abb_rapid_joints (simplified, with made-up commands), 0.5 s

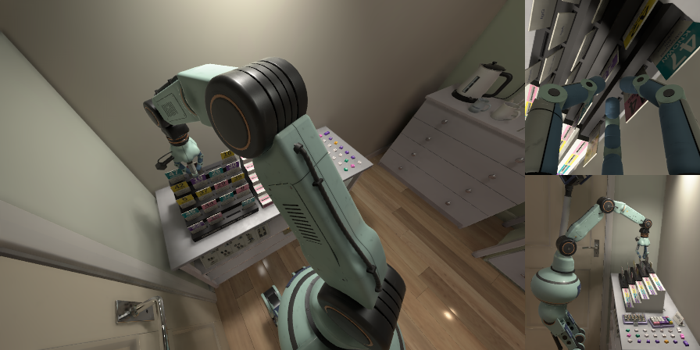R joints -20 31 80 -3 61 21, 529 195 1015, 1 0 -100, 100 0 1, 19, tips 0 -18 147, 15 9 146, -15 9 146. Torso joints 281. Base. Head -29 52. Camera 38 174 1525, 54 -30 -79, -48 -88 0
MoveAbsJ [-20.2,31.3,79.8,-3.1,61.5,21.5], v10, fine, tool0;
g_MoveTo 19.5;
Set_thumb [0.0,-17.8,146.7];
Set_index [15.2,9.0,146.4];
Set_middle [-15.3,8.9,146.4];
Set_torso [280.8];
Set_base [0.0,0.0,0.0];
Set_head [-28.8,51.8];

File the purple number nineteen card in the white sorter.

MoveAbsJ [-20.0,31.8,81.3,-2.9,59.4,21.4], v30, fine, tool0;
g_MoveTo 17.5;
Set_thumb [0.0,-15.3,146.7];
Set_index [13.2,8.1,146.3];
Set_middle [-13.5,8.0,146.5];
Set_base [-0.1,-0.2,0.0];
